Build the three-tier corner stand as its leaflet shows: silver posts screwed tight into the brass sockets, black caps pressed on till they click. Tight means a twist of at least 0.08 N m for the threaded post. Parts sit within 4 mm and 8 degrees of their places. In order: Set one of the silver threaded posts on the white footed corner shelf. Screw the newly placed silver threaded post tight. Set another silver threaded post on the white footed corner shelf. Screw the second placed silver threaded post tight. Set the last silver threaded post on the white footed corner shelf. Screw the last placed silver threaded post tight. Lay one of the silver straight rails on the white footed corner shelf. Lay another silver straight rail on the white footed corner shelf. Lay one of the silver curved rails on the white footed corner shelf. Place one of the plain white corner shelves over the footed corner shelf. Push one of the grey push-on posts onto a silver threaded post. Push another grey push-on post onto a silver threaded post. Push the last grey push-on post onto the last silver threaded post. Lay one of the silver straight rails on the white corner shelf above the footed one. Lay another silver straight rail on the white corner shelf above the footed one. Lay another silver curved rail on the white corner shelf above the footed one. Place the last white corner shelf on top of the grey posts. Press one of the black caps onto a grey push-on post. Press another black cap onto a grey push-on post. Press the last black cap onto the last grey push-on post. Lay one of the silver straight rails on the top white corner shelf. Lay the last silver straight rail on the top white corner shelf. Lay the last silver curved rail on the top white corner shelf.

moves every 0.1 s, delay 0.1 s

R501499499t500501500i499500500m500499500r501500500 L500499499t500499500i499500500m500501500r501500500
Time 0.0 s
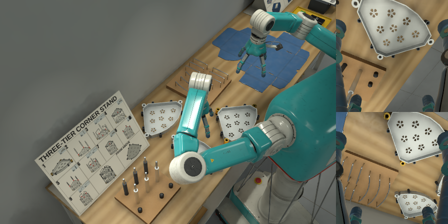C551 R586740512500600500416500445126t500427623i572500623m500572623r428500623e640718548 L526755449501600501584499555126t500573623i573500623m500427623r427500623e514726381

R504500503500499500500t500509500i491500500m500491500r509500500e505499505 L498500503500498500500t500491500i491500500m500509500r509500500e502491499
R509502510500498501500t500512500i488500500m500488500r512500500e514496513 L495501509500496500500t500488500i488500500m500512500r512500500e505476500
R517505520499496502500t500511500i489500500m500489500r511500500e526494523 L491502517500493500500t500489500i489500500m500511500r511500500e510456504
R525508528499494503500t500508499i490500499m500490499r510500499e538493530 L486503524500489500500t500492500i489500500m500511500r511500500e518434512
R531509534499493504500t500506500i490500500m500490500r510500500e549490532 L482505530500486500500t500494500i489500500m500511500r511500500e525423526
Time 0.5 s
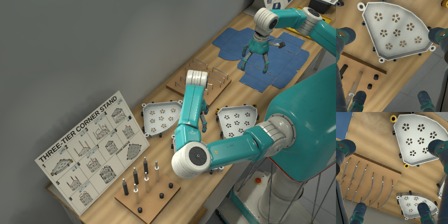C551 R591743519498600499419498441107t500440623i560500624m500560624r440500624e646717554 L523756454501600500579499562108t500561623i561500623m500439623r439500623e516716382

R535511538499492504500t500505500i489500500m500489500r511500500e557487530 L478506535500483501500t500495500i489500500m500511500r511500500e525432544
R536512541499492504500t500506500i488500500m500488500r512500500e559495526 L476507540500482501500t500495500i489500500m500511500r511500500e517453555
R537512543499491504500t500507500i489500500m500489500r511500500e558509523 L474508544501481501500t500494500i489500500m500511500r511500500e506477557
R539513544499491505500t500508500i489500500m500489500r511500500 L474509544501481501500t500492500i489500500m500511500r511500500e497497552
R540513544499491505500t500508500i488500500m500488500r512500500 L478508539501483500500t500492500i488500500m500512500r512500500e494508543
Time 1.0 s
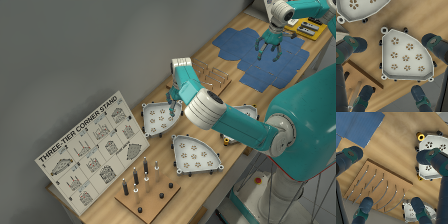C551 R609750541490599496430490429082t500449623i545500623m500545623r455500623e676714570 L509760475500600500554500584084t500552624i545500624m500455624r455500624e526685406

R540513545499491505500t500508500i488500500m500488500r512500500 L482506533501485500500t500491500i488500500m500512500r512500500e493512535
R539512545500491504500t500508500i488500500m500488500r512500500 L487503523501489500500t500492500i488500500m500512500r512500500e494511523
R539512544500491505500t500511500i487500500m500487500r513500500 L491501514501493501500t500489500i487500500m500513500r513500500e495509513
R540513544500490505500t500512500i487500500m500487500r513500500 L496500506t500488500i494500500m500506500r506500500
R541513544501490505500t500512500i492500500m500492500r508500500 Lt500487500i494500500m500506500r506500500
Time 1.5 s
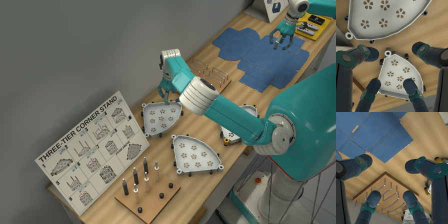C551 R630757566481598492444482419052t500462623i528500624m500528624r472500624e707724574 L501763489500600500535500594053t500538624i528500624m500472624r472500624e523690423

R540513544501491505500t500513500i494500500m500494500r506500500 L501498499500500500500t500489499i498500499m500502499r502500499
R538513543501491505500t500513500i496500500m500496500r504500500 Lt500492497i484500494m500516494r516500494
R536512540501492505500t500505498i490500496m500490496r510500496 Lt500495500i498500500m500502500r502500500
R532510535501493504500t500500499i498500499m500498499r502500499 Lt500492498i489500496m500511496r511500496
R523507525501495503500t500502500 Lt500502501i506500502m500494502r494500502
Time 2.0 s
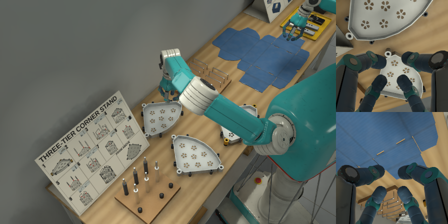C551 R650765590473596489460478411025t500478623i517500622m500517622r483500622e728730569 L501763489500600500535500594030t500524622i519500621m500481621r481500621e523690423

R514504516501496502500 Lt500501501
R507501507i502500501m500502501r498500501
hold
hold
hold
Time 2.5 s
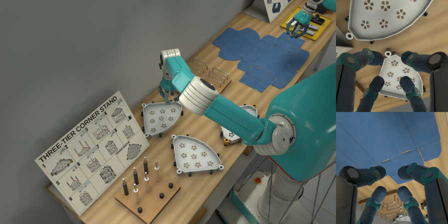C551 R655767597471595488465478409025t500480623i519500623m500519623r481500623e732731567 L501763489500600500535500594034t500524623i524500623m500476623r476500623e523690423

hold
R500498499
R500497498 L501497499
hold
hold
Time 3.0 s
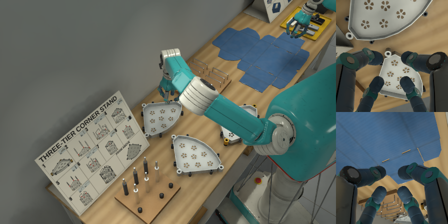C551 R655766596471595488465478409025t500481623i519500623m500519623r481500623e732731567 L501762489500600500535500594035t500524623i524500623m500476623r476500623e523690423

L500499499
hold
B500500502
B500500510
B500500524
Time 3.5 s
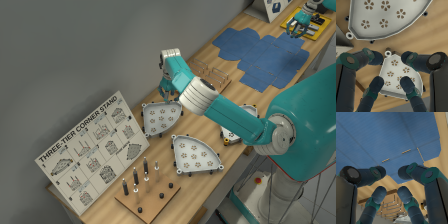C551 R655766596471595488465478409025t500481623i519500623m500519623r481500623e732731567 L501762489500600500535500594035t500524623i524500623m500476623r476500623e523690423

R499499499 L500499498 B500500540
L500499497 B500502553
B500503561
R499499500 B500504567
L501498499 B500506570
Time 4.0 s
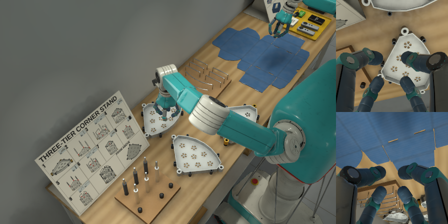C551 R629766597474595483482478404025t500481623i519500623m500519623r481500623e714731580 L498763463500600500518500598035t500524623i524500623m500476623r476500623e529690405

B500509570
B500511565
B500513558
B500515546
L500499500 B500517533
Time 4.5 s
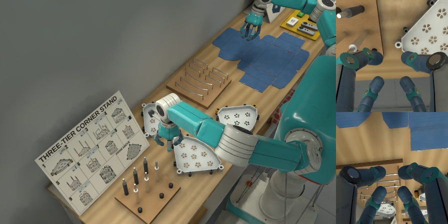C551 R595766590479595477506478403025t500481623i519500623m500519623r481500623e680731595 L500762428500600500493500600035t500524623i524500623m500476623r476500623e545690379

B499519521
R502498500 L501498501
hold
R502498499
hold
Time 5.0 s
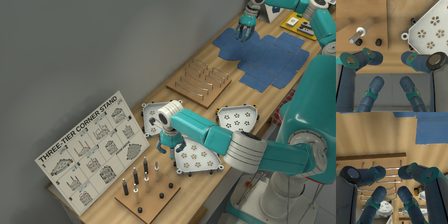C551 R589766588480595476510478403025t500481623i519500623m500519623r481500623e671731597 L502762423500600500489500599035t500524623i524500623m500476623r476500623e551690373

hold
R501499500
hold
L500499500
hold
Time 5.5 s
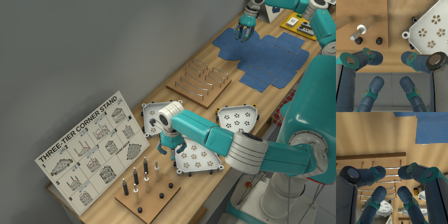C551 R589766588480595476511478403025t500481623i519500623m500519623r481500623e671731597 L502762422500600500488500599035t500524623i524500623m500476623r476500623e552690373

hold
L494500496 B500500500
L486503492
L478505486
R502499501 L470507487
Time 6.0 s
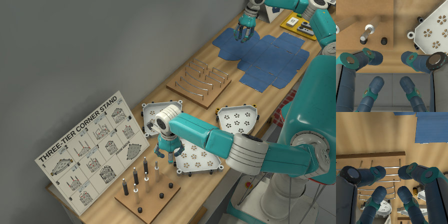C551 R589766587480595476511478403025t500481623i519500623m500519623r481500623e671731597 L499763418500600500487500599035t500524623i524500623m500476623r476500623e552691372

L472507490
R502498500 L482504492
L492501495e496507500
L499499497
hold
